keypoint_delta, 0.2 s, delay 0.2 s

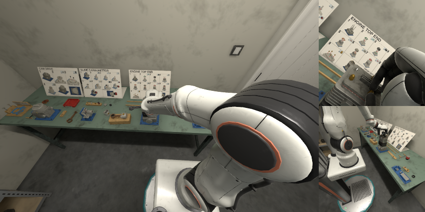R -61 599 535, 0 96 29, -2 -29 96, 0, tips 25 51 155, 26 81 157, 9 61 105, -14 57 94, -30 56 85. Base. Head 3 49. Camera 1634, 0 76 65, 100 0 0

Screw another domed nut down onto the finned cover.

R494499502511500498518500498t501505497i501493497m500500497r500500497l500500498 B500500500
